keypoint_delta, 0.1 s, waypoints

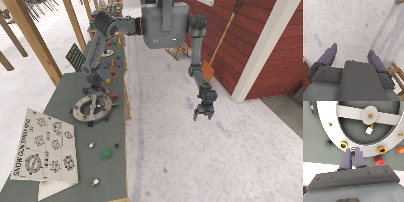R -399 732 781, 0 100 0, -46 0 89, 15. L 332 784 643, 0 100 0, -100 0 -8, 94. Base. Camera 832, -2 69 73, 100 3 0

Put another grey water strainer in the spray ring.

R505503482499500504503500496 L500500500499501500499501500 B500500500
